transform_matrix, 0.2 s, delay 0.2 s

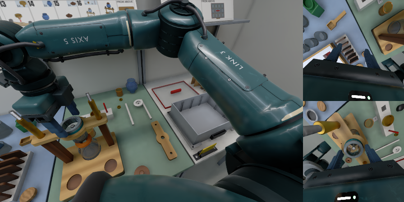R 387 108 1006, 1 0 -100, 94 -33 0, 68. L 443 339 963, 14 -15 -98, -69 -72 1, 68. Base. Head -23 42. Camera 106 -33 1271, 68 -29 -67, -39 -92 0
right matrix: 0.328 0.945 0.006 0.387 0.945 -0.328 0.004 0.108 0.006 0.005 -1.000 1.006; gripper: 0.068
left matrix: 0.709 -0.691 0.142 0.443 -0.675 -0.723 -0.147 0.339 0.205 0.008 -0.979 0.963; gripper: 0.068
base: 0.000 0.000 0.000
head: -0.406 0.736

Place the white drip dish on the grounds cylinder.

right matrix: 0.310 0.951 0.005 0.418 0.951 -0.310 -0.001 0.103 0.001 0.005 -1.000 1.040
left matrix: 0.708 -0.691 0.142 0.443 -0.675 -0.723 -0.147 0.339 0.205 0.008 -0.979 0.963
